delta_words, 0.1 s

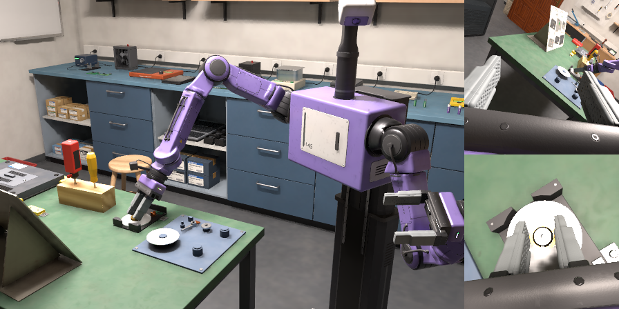R -312 670 1307, -49 78 -38, -62 0 78, 32. L 333 440 837, -99 7 9, 6 -36 93, 94. Base. Camera 698, 0 34 94, 100 0 0

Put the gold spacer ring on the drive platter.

R right 1 down 2 tipaway 0 open 12 L right 0
